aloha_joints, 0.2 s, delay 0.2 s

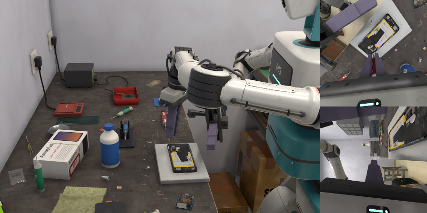R joints 32 65 -75 126 -6 21 -29, 313 -11 86, 16 99 -5, -17 -3 -99, 0. L joints 98 -1 -96 83 93 -82 55, 434 -94 80, 10 -5 -99, 49 87 0, 11. Torso joints 275. Base. Camera 432 973 646, 3 -91 -41, -100 -4 1
[1.710, -0.023, -1.673, 1.454, 1.629, -1.424, 0.964, 0.09, 0.560, 1.135, -1.304, 2.196, -0.112, 0.374, -0.511, 0.00, 0.275, 0.000, 0.000, 0.000]

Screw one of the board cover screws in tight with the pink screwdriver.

[1.754, -0.115, -1.723, 1.363, 1.679, -1.471, 1.792, 0.00, 0.561, 1.136, -1.304, 2.198, -0.112, 0.373, -0.510, 0.00, 0.275, 0.000, 0.000, 0.000]
